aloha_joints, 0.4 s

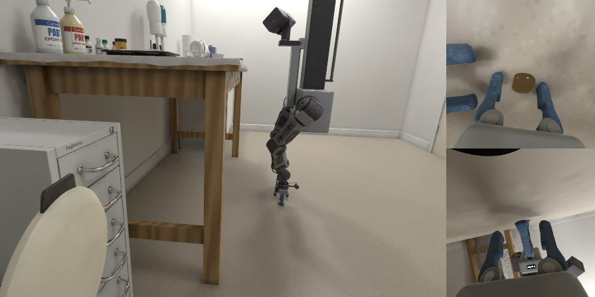R joints 24 16 21 50 -56 -6 60, 92 -74 27, 7 83 -55, -100 9 0, 60. L joints 37 -14 43 62 41 32 -12, 97 -3 14, 0 0 -100, 8 100 0, 56. Torso joints 13. Base. Camera 342 1509 765, 8 -96 -28, -100 -9 3
[0.654, -0.248, 0.754, 1.074, 0.718, 0.556, -0.203, 0.78, 0.424, 0.280, 0.363, 0.874, -0.985, -0.100, 1.043, 0.83, 0.013, 0.000, 0.000, 0.000]

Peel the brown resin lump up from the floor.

[0.636, -0.258, 0.743, 1.030, 0.700, 0.538, -0.222, 0.64, 0.433, 0.285, 0.357, 0.891, -0.988, -0.095, 1.037, 0.83, 0.012, 0.000, 0.000, 0.000]
